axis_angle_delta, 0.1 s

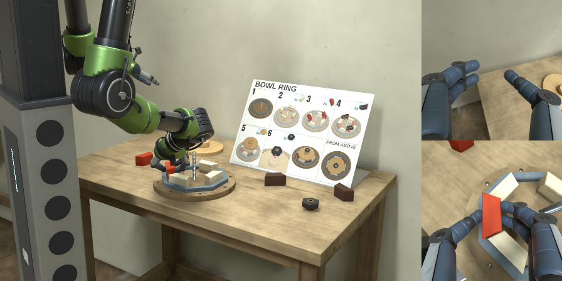R 259 2 63, 32 60 -73, 92 -39 8, 21, tips 0 -19 145, 12 20 146, -12 19 146. L 481 519 212, 82 0 -57, 0 -100 0, 36, tips 0 27 145, 12 -26 146, -12 -26 146. Base. Camera -436 -1231 600, 54 79 -31, 83 -56 0

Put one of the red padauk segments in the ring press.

right position: 0.3 -0.1 -0.9; rotation: -0.88 0.47 -0.10 0.1; gripper: 0.6; thumb: 0.0 1.0 -0.3; index: 0.0 -0.9 -0.3; middle: 0.0 -0.8 -0.2
left position: 0.0 0.0 0.0; gripper: 3.6; thumb: 0.0 0.0 0.0; index: 0.0 0.1 0.0; middle: 0.0 0.0 0.0
base: 0.0 0.0 0.0
